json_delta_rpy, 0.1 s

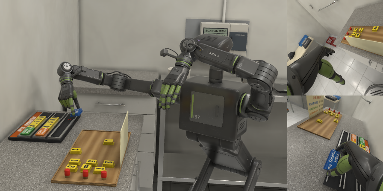R 315 -596 60, -16 30 -94, 88 47 0, 54, tips 15 0 125, 15 94 126, 7 45 63, -10 43 56, -22 42 51. L 426 -9 238, 0 0 -100, -100 0 0, 96, tips 15 12 123, 21 -106 124, 4 -106 125, -13 -107 122, -28 -104 102. Base. Camera 1713 714 671, -81 -53 -27, -55 83 3

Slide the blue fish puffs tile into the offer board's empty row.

{"right": {"position": {"x": -5.1, "y": -11.5, "z": -2.3}, "rotation": {"roll": 0.3, "pitch": 0.1, "yaw": -0.1}, "grip": 0.40}}
